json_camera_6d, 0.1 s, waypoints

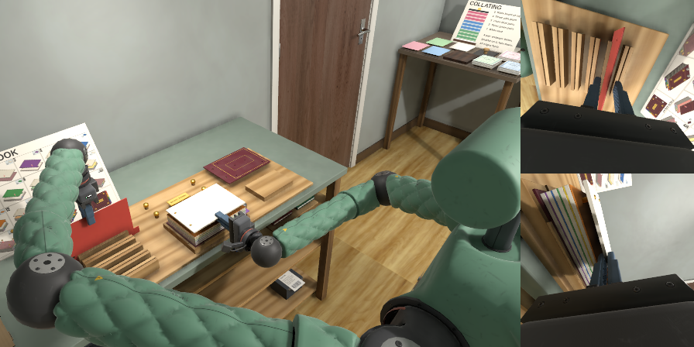R -126 135 1312, -69 -41 60, -1 -83 -56, 4. L -490 125 1205, 0 83 56, -70 -40 59, 24. Base. Camera 1733, -1 -83 -56
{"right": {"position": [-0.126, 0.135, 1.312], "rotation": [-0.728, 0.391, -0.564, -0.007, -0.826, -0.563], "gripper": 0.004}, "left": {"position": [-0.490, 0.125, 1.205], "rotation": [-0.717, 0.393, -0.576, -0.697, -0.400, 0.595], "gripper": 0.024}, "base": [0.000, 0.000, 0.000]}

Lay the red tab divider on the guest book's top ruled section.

{"right": {"position": [-0.125, 0.134, 1.312], "rotation": [-0.728, 0.391, -0.564, -0.005, -0.825, -0.565], "gripper": 0.000}, "left": {"position": [-0.490, 0.125, 1.205], "rotation": [-0.716, 0.398, -0.573, -0.698, -0.404, 0.591], "gripper": 0.000}, "base": [0.000, 0.000, 0.000]}
